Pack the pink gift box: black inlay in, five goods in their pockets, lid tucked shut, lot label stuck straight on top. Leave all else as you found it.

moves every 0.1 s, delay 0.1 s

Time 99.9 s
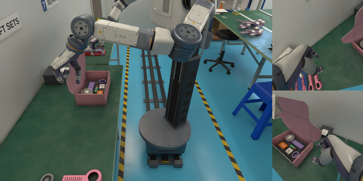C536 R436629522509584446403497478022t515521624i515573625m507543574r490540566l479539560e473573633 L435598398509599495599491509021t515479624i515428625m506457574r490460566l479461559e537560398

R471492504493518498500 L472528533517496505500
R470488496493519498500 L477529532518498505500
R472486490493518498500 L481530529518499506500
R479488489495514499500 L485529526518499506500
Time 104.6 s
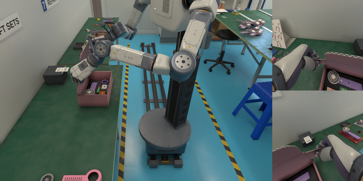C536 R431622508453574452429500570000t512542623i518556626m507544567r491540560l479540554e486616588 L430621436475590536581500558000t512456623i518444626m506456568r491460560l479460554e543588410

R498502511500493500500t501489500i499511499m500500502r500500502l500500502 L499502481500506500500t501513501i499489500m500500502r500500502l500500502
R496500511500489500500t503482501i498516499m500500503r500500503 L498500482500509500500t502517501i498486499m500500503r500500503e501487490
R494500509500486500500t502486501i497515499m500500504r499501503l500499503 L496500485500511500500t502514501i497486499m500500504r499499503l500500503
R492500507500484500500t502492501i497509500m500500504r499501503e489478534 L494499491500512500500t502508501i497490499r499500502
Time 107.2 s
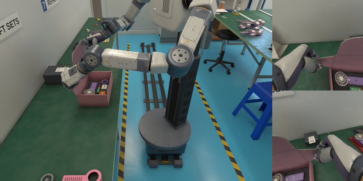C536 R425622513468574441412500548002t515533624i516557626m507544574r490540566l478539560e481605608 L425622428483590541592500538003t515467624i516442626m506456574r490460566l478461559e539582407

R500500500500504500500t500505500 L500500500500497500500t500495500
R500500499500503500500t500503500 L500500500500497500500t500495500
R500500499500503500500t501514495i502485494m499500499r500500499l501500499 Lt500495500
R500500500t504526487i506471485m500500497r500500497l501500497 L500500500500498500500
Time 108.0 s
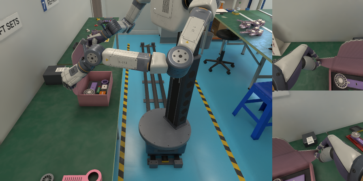C536 R425622512463574444417500555000t514539623i517550625m507544571r490540563l479539557e482609603 L425622428480590540589500545000t515458624i516445625m506456573r490460565l479461558e539583408

R507500495500504500500m500500497r500500497 L506499504500496500500t506467481i507534479m500500497r500500497
R507500495500505500500t507533482m500500497r500500497l500500498 L507500505500496500500m500500497l501500498
R508500494500505500500e502506488 L507500507500496500500m500500497r500500497l500500498
R509500494500504500500m500500497r500501497l500500498 L508500508501497500500m500500497l500500498
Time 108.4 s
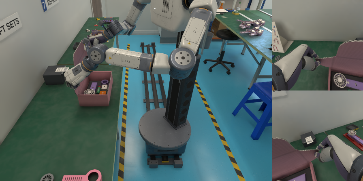C536 R428622512459574447421500561000t513540623i517551625m506544567r490540559l479540554e484611599 L428622429478590537586500551000t514456623i517445625m506456569r490460562l479460555e542584407

R509500494 L508500508501498500500
R508501493500502500500 L507500509501499500500t509469482m500500497r500499497l500499498
R507500493499502500500t509531483i509462476m500501498r499501499l500501499 L506500510
R505500494 L504500509501500500500
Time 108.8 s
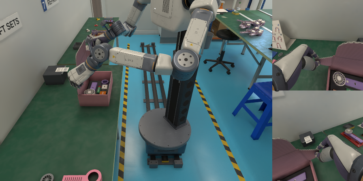C536 R430622511456575450424499565000t512542622i517552626m506544564r491541557l479540552e485613595 L431622429476590536583500555000t512455623i516445625m507456566r490460559l479460553e544585407

Li508535478m500499498r500499499l500499499
Rt509530484i509461475r500502499l500501499
L499500507
Lt510470483m500500499r499499499
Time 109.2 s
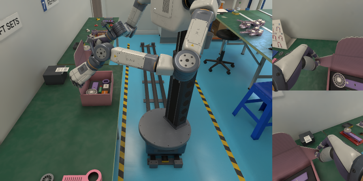C536 R432622510456574450425500566000t513542622i516552626m506545563r490542556l478541551e486614594 L432622430475590536583500556000t512455622i516445625m507455564r490459557l478459552e545586407

hold
L501500508500499500500
L504500509500494500500
L507500511501490500500
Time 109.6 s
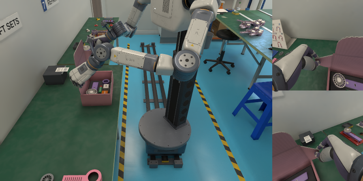C536 R432622510456574450425500566000t514542623i516552626m506545563r490543556l478542551e486614594 L432622430475590535582500557000t513455623i516445625m507455563r490458556l478459551e545586407

R501500496500497500500 L508500512501488500500
R502500495 L508500513501489500500t511470483r500499499
R502500495500496500500 L508501513501490500500
R503501495 L507501512500491500500i508534479e500506504
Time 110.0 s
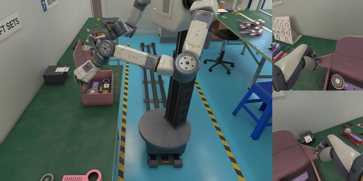C536 R432622509456575450424500565000t515541623i516552626m506545563r490543556l478542551e486614594 L435622432470590531572500570000t514456623i516445625m507455563r490458556l478459551e547590409

R504501495 L506500512500493500500
R504501495 L505500510501495500500
hold
hold
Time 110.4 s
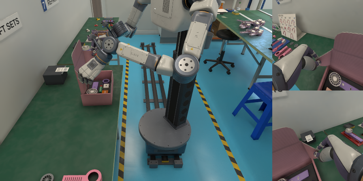C536 R433622508457575449423499564000t516540623i517552626m506545563r490543556l478542551e486614594 L438622435466590528563500577000t516456623i516445625m507455563r490457556l478459551e547592410

R501501498
hold
L499500503500501500500
R502501496499500500500 L500500505500502500500
R504501494499501500500 L502500507500503500500
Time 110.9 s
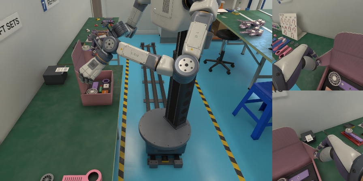C536 R433622508457574449423499564000t516540623i517552626m506545563r490543556l478542551e486614594 L438622435466590527563500578000t516456623i516445625m507455563r490457556l478459551e547592411

R505501492 L503501508
R504501492 L502501509
R504501492 L502500509501503500500
R503501493500500499500 L501501508501505500500
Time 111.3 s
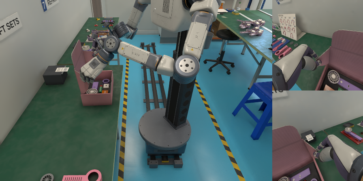C536 R435622506456574449424499565000t518539624i517551625m506545563r490543556l478542551e487616591 L439622438466590528564500577000t518457623i516445625m507455563r490457556l478459551e548592411

R502501495 L501501505
Rt502534481i508463476 Lt504468482i508534479
hold
hold
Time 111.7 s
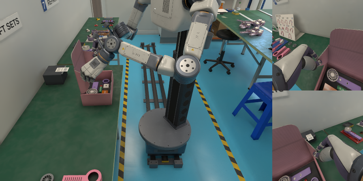C536 R436622505456574450424500565000t518539624i517551625m506545563r490543556l478542551e487616589 L440622439467590529567500574000t519457623i516446624m507455563r490457556l478459551e548592410

R505501497498498501500t501518493i504480491 L504500503503502503500t501483493i504519492
R508501497497496502500t501500500i500499500e502498509 L507500503506504506500t500499500i500500501
R509500496496490502500t500498500i500502500e498493520 L508501504508510507500t500502500i500498500
R506500496496484502500t500496500i500503500 L506501504509516507500t501503499i500496499
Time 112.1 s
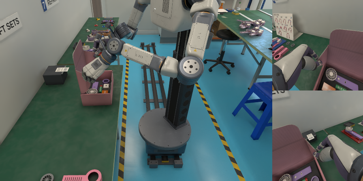C536 R437622504456572447422500563000t519537624i516553626m506545563r490543556l478542551e488616590 L441622440464586535570500572000t519459624i516444626m507455563r490457556l478459551e552593410

R504501497496481502500t498494500i499510500m500499503r500499502l500499501 L504501504509519507500
R503501497496481502500t497495499i499511499m500499506r500496504l501498505 L503501504509520506500t500503500
R502500495496481502500t496496499i499510497r500499505l500499504 L503501504509520506500
R501500495496481502500t498500500r500499503l501498504e486477529 L502501504509519505500t499501500
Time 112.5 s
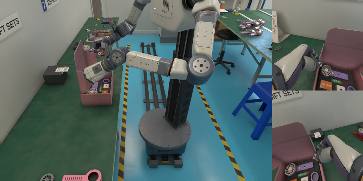C536 R440622502470568433409500541007t517531624i515562626m507544567r490541558l478540553e486611602 L443622442469578554586499551001t520462624i515438625m507455563r490457556l478459551e559590405

R500500495496480501500t499502501m500498504r500500506l500499504 L501501504510518504500i500504499
R499500495496480501500i500499499m500499504l501499504 L499501504511519503500i501506499
R498500495496480501500i500497500m500499504r500499505 L498501503511519503500t500499500i501506499
R498500495496482501500i500495500r500500502 L497501505510518503500t496502500i500501500m500502512r500503510l501502508
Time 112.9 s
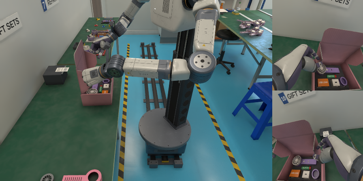C536 R440622500486565425402500518008t516532625i515568624m507543571r490540564l478539558e480601614 L444622444479569569595499530001t519463623i515439625m507455563r490457556l478459551e558584401

R499500497497488500500i501494501m500501502l500500501 L498500504507512502500t496505501i500499501m500501508r500502507l501502506
Ri501494500 L500499503
Ri500495500 Lm500500502r500500502l500500502
Ri500496500 Li500499500m500500502r500500502
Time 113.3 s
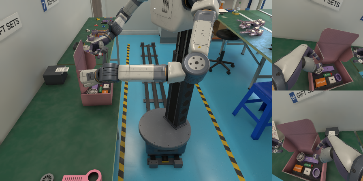C536 R440622499499561421400500501005t516532625i516562625m507543574r490540566l479539559e476594619 L443622445490562578599500513004t515467624i516440626m507456571r490459563l479461557e554587404

Ll500500502
Lm499500502r500500502
R500501503t499488499i499513500 L501501497t500511500i499487500
R501501509499500500500t499476500i499529500 L503501490501500501500t500523500i499471499
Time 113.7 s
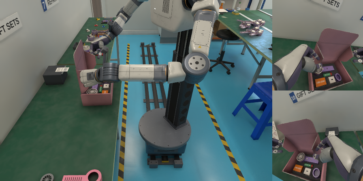C536 R440622499499561421400500501004t516532625i516559625m507544574r490540566l479539559e476594619 L443622445490562578599500513005t515467624i516439625m506457573r490460565l478461559e554587404

R501501516497500500500t499466500i499546498 L503502484503500501500t500534500i500455497
R499502518496500500500t501467499i502549492e507484520 L501502481504500501500t500532499i502453492
R495502517496500500500t501476498i504537489 L497502483504500500500t500524498i503464490
R491503513497500500500i502510497 L493503486503500500500t500514498i501491497
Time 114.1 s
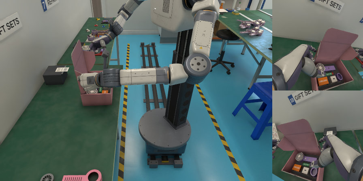C536 R440622504499559419400500501058t515500625i515604624m507544574r490540566l479539559e479590624 L444622440489559580599500513058t515499625i515396623m506457574r490460566l478461559e555588405

R489503507497500500500i499492504 L490503492503500500500i499508504
R489502500497500500500i498487507 L489501498503500500500i498513506
R491502493497500501500 L490501506502500501500i499509504
R493502487497501503500 L491502512502500504500
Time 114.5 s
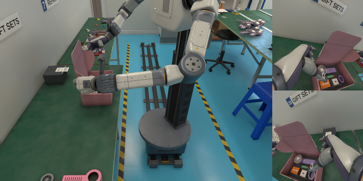C536 R436623507499555417400500501074t516488623i516610622m507544574r490540566l479539559e480588627 L441623436489555583599500513075t515513623i516390622m506457574r490460566l478461559e551589407

R496501484497501504500 L494502516503499504500
R500500483497502503500 L498501516503498503500
R503500484497502502500 L501500516503497502500
R504501485497503502500 L502500515503497503500
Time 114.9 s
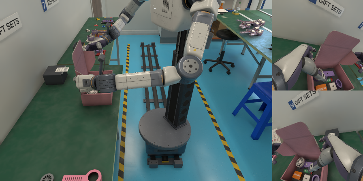C536 R435623500495551414400496503072t516488623i515606623m507544574r490540566l479539559e482595622 L438623443485551585599504515072t515513623i515394624m506457574r490460566l478461559e550593410

R505501487497503503500m499500501e511518486 L504501514503497504500m501500501e509507502
R506502488497503504500e514519486 L504502513503497505500
R507503489497502505500e517518487 L506503513502498505500
R509504491497502506500i500499501e520517489 L508504512501499506500
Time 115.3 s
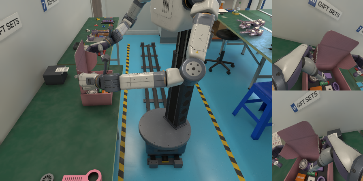C536 R436624495490547412401491507072t515488623i515607623m506543574r490540566l479539559e486603616 L439624448479546586598509520073t515513623i515393623m507457574r490460566l478461559e554596411

R511506495499501508500e523514492 L511506509500500508500i501503501
R512507498499500510500e527513494 L512508506500501510500m500499501
R513510499499500511500i500497501e532514494 L513511505500501511500
R514512499499500511500e538514492 L514513504499501511500i501504501m499499500
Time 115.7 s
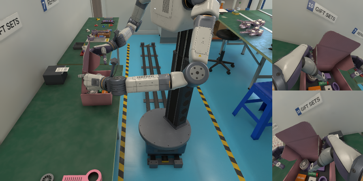C536 R440626493483543411403479509073t515488623i515608623m506543574r490540566l479539559e496609613 L443626450473543586596520520073t515513623i515393623m507457574r490460566l478461559e560601415

R515515500500500511500i500497501m501500501 L515515503499501511500
R514516500500499509500i500497501 L515517502499501510500
R514516502500499506500 L515516501499501506500i500503501
R515512504501498502500 L515513499498502501500
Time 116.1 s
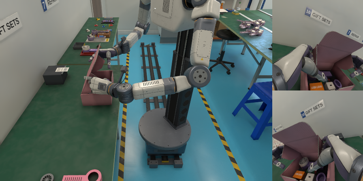C536 R446631493478540411406466508072t515488623i516606624m507543574r490540566l479539559e511614609 L449631450467540585592534520072t515513623i516395623m506456574r490460566l478461559e565609423

R516508506503496499500 L516509497497504498500i499502501m500501501
R516504507505494497500 L517505495496506497500i499503501
R515503509506492496500i499498500 L517503492495509496500i499505501
R513503512506489496500 L514503490495512496500i499506501
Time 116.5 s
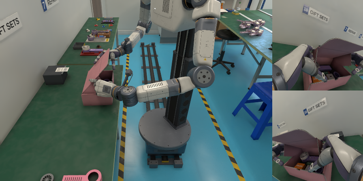C536 R452635496484545412406467500071t515488623i516605624m507543575r490540566l479539559e515612612 L455635449473545585594533512072t515513623i516395624m506457575r490460566l478461559e569608422

R511506512505486497500i499497500 L512506488495513496500i499507502m500500499
R510510511505485498500i500496501m500500499 L511510489495514498500i499506502
R509512509504487500500i500494502e485486514 L511512491496513499500i499507502
R508512507503490500500i500493502 L509512494497511499500i499508502
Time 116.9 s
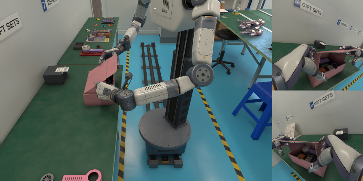C536 R458638501502552414406471480071t515488623i515604624m507543574r490540566l479539559e505604622 L461638445491552585595529492070t515513623i516399625m506457574r490460566l478461559e566604417

R506510504502493500500i500492502 L507509496498507499500
R503505502i500493502 L504505499i499507501
Ri500494502 L501502500
Ri500494501
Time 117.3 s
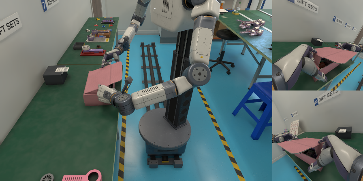C536 R460641502509553416408471472068t515488623i515598626m507543574r490540566l479539559e504602624 L463641444499553585594528483068t515513623i515403626m506457574r490460566l478461559e562603417

Li500503501
hold
hold
hold
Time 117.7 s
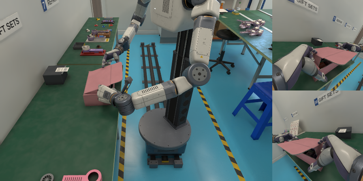C536 R460641502509553416408471472067t515488623i516595626m507543574r490540566l479539559e504602624 L463641444499553585594528483068t515513623i515404626m506457574r490460566l478461559e562603417

Li500502500
Ri499497501 Li500501500
hold
Li501500500
Li501500500
Ri500498500
Li499500500
Ri500499500 Li499500500
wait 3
L500500500
hold
Ri500499500
Li500499500
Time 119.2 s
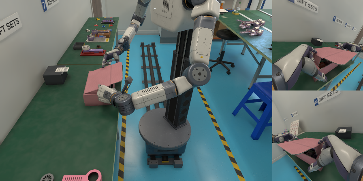C536 R460641502509553416408471472067t515488623i516596626m507543574r490540566l479539559e504602624 L464641444499553584594528483068t515513623i515402626m506457574r490460566l478461559e562603417

hold
Li500496499
Li500494498
Li500493498
Ri500498501
hold
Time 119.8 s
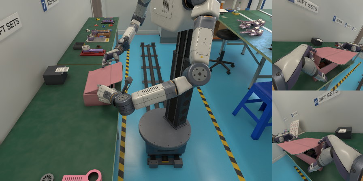C536 R460641502509553416408471472067t515488623i516596626m507543574r490540566l479539559e504602624 L464641444499553584594528483071t515513623i515397624m506457574r490460566l478461559e562603417

hold
Ri499498500
Ri499499500
Ri499500500
Ri500501500
hold
Ri500501499
hold
Ri500502499
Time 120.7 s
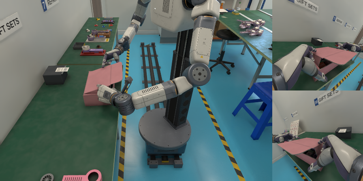C536 R460641502509553416408471472067t515488623i515597626m507543574r490540566l479539559e504602624 L464641444499553584594528483072t515513623i515394624m506457574r490460566l478461559e562603417

hold
Ri499500500
hold
Ri499498501
hold
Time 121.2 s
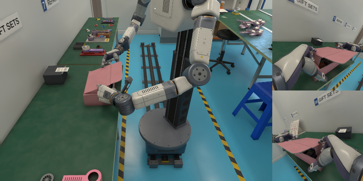C536 R460641502509553416408471472068t516488623i515599625m507543574r490540566l479539559e504602624 L464641444499553584594528483072t515513623i515394624m506457574r490460566l478461559e562603417

Ri500497501
hold
Ri500498500
hold
Ri499499500
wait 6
Ri500498500
hold
hold
hold
Ri500497501
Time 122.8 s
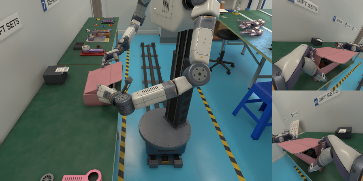C536 R460641502509553416408471472068t516488623i516598626m507543574r490540566l479539559e504602624 L464641444499553584594528483072t515513623i515394624m506457574r490460566l478461559e562603417

hold
Ri500496501
Ri499496501
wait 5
Ri500497500
Ri500498500
hold
hold
Ri499497501
hold
hold
hold
hold
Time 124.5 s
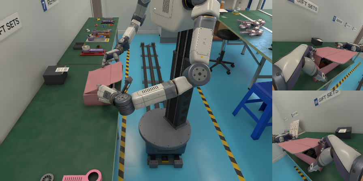C536 R460641502509553416408471472068t516488623i515597626m507543574r490540566l479539559e504602624 L464641444499553584594528483072t515513623i515394624m506457574r490460566l478461559e562603417

hold
Ri499498500
hold
Ri499499500
hold
Ri500499500
hold
hold
hold
Ri500498501
Ri499497501
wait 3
Ri500499500
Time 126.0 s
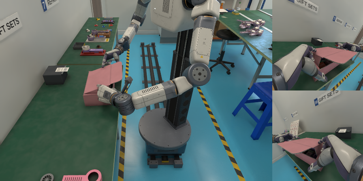C536 R460641502509553416408471472068t516488623i516598626m507543574r490540566l479539559e504602624 L464641444499553584594528483072t515513623i515394624m506457574r490460566l478461559e562603417

hold
hold
Ri499499500
Ri499499500
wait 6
Ri500498500
hold
hold
Ri500498501
Ri500497501
hold
Ri499496501
hold
hold
Ri499497500
Ri499498500
R498497501500500499500 L498496498500500499500t500495501i500505501
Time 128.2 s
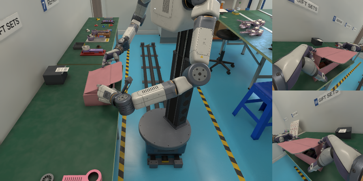C536 R460641502509553416408471472067t516488623i515597626m507543574r490540566l479539559e504602624 L464641444499553584594528483072t515513623i515394624m506457574r490460566l478461559e562603417

R493488504500500496500 L493487495500500497500
R488480510500500494500 L489479489500500494500t500491501i500506501
R485478518501500493500 L488478480500500492500t500493501i500508501
R484477521503500492500i500504499 L490473479499499493500t500494500e491480483
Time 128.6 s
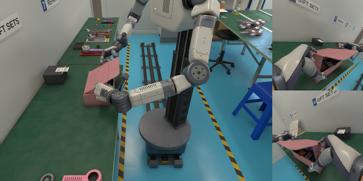C536 R457635505512553416407477472067t516488623i515596626m507543574r490540566l479539559e496597628 L461635441502553585596523483062t515505624i515401625m506457574r490460566l478461559e560601415

R481474518508501492500i501509498 L495461489495497496500t500495500i500506500e507479478
R479472512512502493500i501509498 L500452502492495499500t500496500i500504500e520479477
R478472504514503494500e454453498 L504452511491494500500t500494500i500504500
R480473497515503493500i500502499e465468491 L506453516491493501500t500494500i500505500
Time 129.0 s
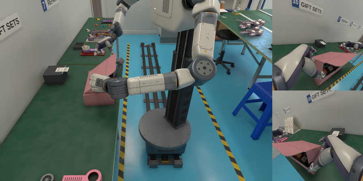C536 R449625512516561423404490472071t516488623i515604624m507543574r490540566l479539559e477576634 L459619437501560580598517487052t515499624i515408625m506457574r490460566l478461559e561592406

R481473488515501491500i500501500 L509456522491493501500i500505500
R481474481514500490500 L511459527492493500500t500495500i500505500
R481477472513499488500 L515471535493492499500t500495500i500505500
R481483465512498486500 L520486544493492499500t500495500i500505500
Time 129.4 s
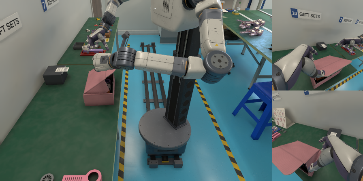C536 R442616508521572434404504474072t516488623i515606624m507543574r490540566l479539559e463567628 L462604445494569573598516493044t515494624i515414625m506457574r490460566l478461559e570583399

R482491461511496484500 L524502550494492498500t500496500i500505500
R484501461509494483500 L523512550496492498500t500496500i500505500
R485512464507493483500 L519515543498493498500t500496500i500505500
R486520468506492483500 L512510533499495499500i500505500
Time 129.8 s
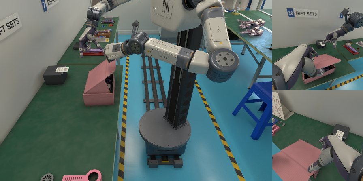C536 R435613492543574449410532470072t516488623i515606624m507543574r490540566l479539559e450571609 L472604466487575565599513505034t515488624i515421625m506457574r490460566l478461559e575581397

R488526473505491483500 L506505520499497499500t500496500i500505500
R489529478503491484500 Lt500496500i500505500
R490531483502490485500 Lt500496500i500505500
R491532486502489485500 Lt500496500i500505500
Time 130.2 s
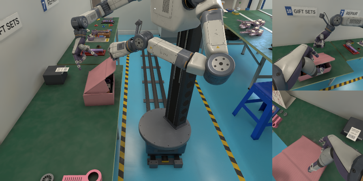C536 R431622483564566459423552464072t516488623i515606624m507543574r490540566l479539559e445577591 L474606473485576563599513508028t515484624i515426626m506457574r490460566l478461559e575586401

R492531489501488486500 Lt500496500i500505500
R492530491501488486500 Lt500496500i500505500
R493526494500490489500 Lt500496500i500505500
R496519496500492492500 Lt500496500i500505500
